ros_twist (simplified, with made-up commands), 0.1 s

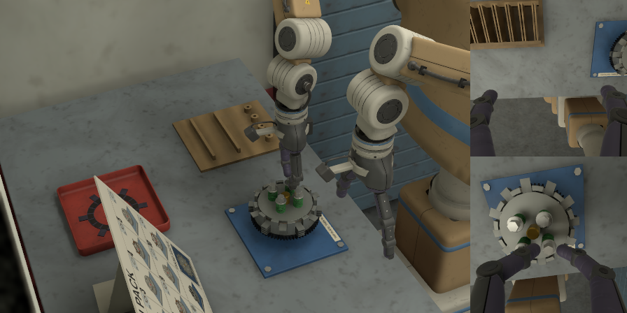R 345 -96 124, -1 0 -100, -19 -98 1, 20, tips 0 -18 146, 0 18 147. L 347 172 249, 0 0 -100, 0 -100 0, 126, tips 0 75 146, 0 -74 147. Base. Camera 859 921 1128, -28 -71 -64, -92 39 -3

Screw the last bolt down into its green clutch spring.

right_twist: {linear: {x: 0.001, y: -0.006, z: 0.005}, angular: {x: -0.01, y: -0.01, z: 2.17}}
right_gripper: {position: 0.019}
right_thumb: {thumb_x: 0.000, thumb_y: 0.000, thumb_z: 0.000}
right_index: {index_x: 0.000, index_y: 0.000, index_z: 0.000}
left_twist: {linear: {x: 0.000, y: 0.000, z: 0.000}, angular: {x: 0.00, y: 0.00, z: 0.00}}
left_gripper: {position: 0.126}
left_thumb: {thumb_x: 0.000, thumb_y: 0.000, thumb_z: 0.000}
left_index: {index_x: 0.000, index_y: 0.000, index_z: 0.000}
cmd_vel: {linear: {x: 0.000, y: 0.000}, angular: {z: 0.00}}
